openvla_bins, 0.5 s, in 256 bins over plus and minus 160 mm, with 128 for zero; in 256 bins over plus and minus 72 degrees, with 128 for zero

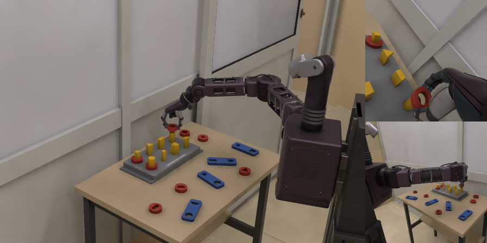R -41 18 2112, -4 89 45, -95 -17 24, 38, tips 12 13 105, 20 64 105, 5 63 105, -9 36 47, -18 35 43. Base. Camera 1051, 5 -89 -44

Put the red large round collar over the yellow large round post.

126 139 133 125 128 128 73 128 128 128 128 128 128 128 128 128 128 128 128 128 128 128 128 128 128
